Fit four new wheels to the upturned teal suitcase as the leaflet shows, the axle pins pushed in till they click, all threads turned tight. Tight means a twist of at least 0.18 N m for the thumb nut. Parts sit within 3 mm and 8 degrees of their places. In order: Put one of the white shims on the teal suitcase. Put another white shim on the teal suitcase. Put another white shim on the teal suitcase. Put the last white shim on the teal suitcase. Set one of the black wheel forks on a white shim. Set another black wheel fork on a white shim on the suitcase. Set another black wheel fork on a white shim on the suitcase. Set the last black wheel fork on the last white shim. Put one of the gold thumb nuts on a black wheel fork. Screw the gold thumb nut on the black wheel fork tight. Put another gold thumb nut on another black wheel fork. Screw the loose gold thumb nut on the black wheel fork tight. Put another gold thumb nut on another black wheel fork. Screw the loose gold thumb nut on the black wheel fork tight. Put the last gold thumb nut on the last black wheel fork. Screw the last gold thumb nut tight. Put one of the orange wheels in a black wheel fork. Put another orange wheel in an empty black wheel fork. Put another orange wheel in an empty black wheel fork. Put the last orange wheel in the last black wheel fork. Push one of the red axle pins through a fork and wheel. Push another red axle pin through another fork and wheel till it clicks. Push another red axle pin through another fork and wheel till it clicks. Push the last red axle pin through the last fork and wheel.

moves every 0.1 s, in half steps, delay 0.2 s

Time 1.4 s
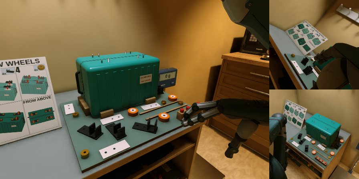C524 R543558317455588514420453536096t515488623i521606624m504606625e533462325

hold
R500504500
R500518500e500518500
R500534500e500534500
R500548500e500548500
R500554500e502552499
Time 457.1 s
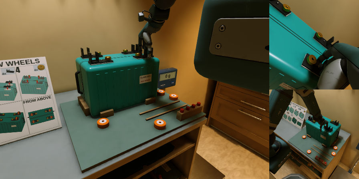C524 R511531417501600497462503592047t514506624i512593625m507544574e541400354

R463502496500492500500i503497501
R463502510500494500500
R474502524i502503501
R486500532i501506500
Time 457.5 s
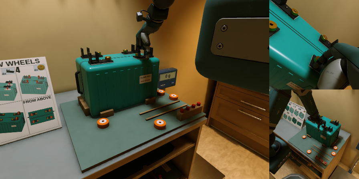C524 R507531414501600497458503591041t515506624i515581625m507544574e539400354

R499500534500502500500i500509500
R513500533500506500500i499510499
R529500522500508500500i499510499
R539500508500508500500i498505499
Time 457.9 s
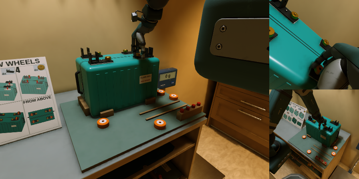C524 R504531419502600497457503590042t515507624i518584626m507544574e538402356

R532500489i498500500
R525500479i497497500
R513500483500502500500i498496501
Ri499493501
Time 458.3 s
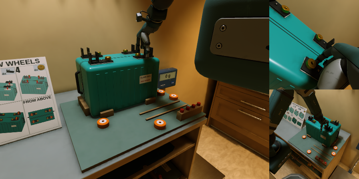C524 R510531420501600497461503592047t515506624i515594625m507544574e541401356

Ri501494501
Ri501495500
Ri501497500
hold
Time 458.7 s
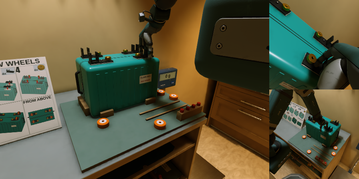C524 R511531419501600497462503593044t514506624i514587625m507544574e541400355

R497500492500498500500
R494500481500496500500i501499500
R485500475500494500500
R475500477500492500500i502499501
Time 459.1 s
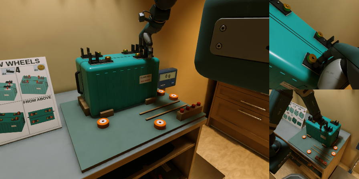C524 R511531417501600497461503592044t515506624i513586625m507544574e541400355

R466500488500492500500i503501501
R463500504500494500500i503504500
R468500519i502506500
R478500529i501507500
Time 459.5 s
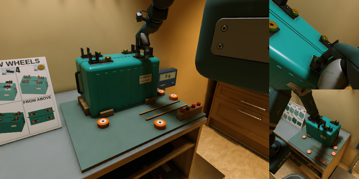C524 R506531414501600497457503590041t515506624i516581626m507544574e539400354

R492500532i500508500
R509500533500504500500i499507499
R523500524500506500500i498502499
R529500509500506500500i498499499
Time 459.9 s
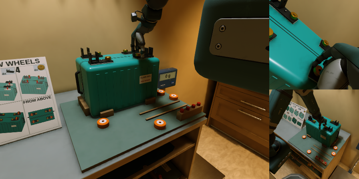C524 R504531420502600497458503591045t515507624i517589626m507544574e538402356

R530500494500506500500i499498500
R528500482i499496500
R518500473i500495501
R506500466
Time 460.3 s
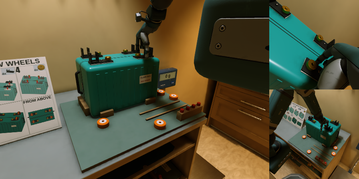C524 R510531421501600497461503592046t515506624i515592625m507544574e541401356

R491500467500496500500i501492501
R476500472499492498500i503492501
R466500486499490498500
R461502503i503500500
